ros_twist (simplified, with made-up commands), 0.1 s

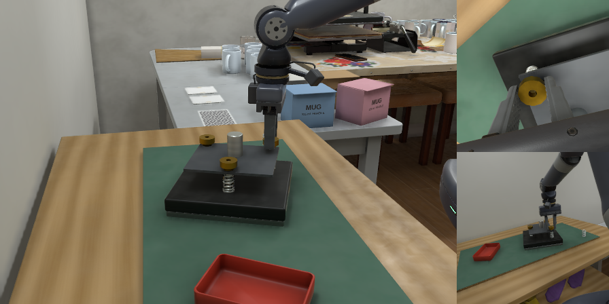R 547 99 112, 0 0 -100, 0 100 0, 31. Base. Camera 465 999 444, 17 -91 -37, -98 -18 0

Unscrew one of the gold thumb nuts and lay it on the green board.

twist: {linear: {x: 0.000, y: 0.000, z: 0.000}, angular: {x: 0.00, y: 0.00, z: 0.00}}
gripper: {position: 0.000}
cmd_vel: {linear: {x: 0.000, y: 0.000}, angular: {z: 0.00}}
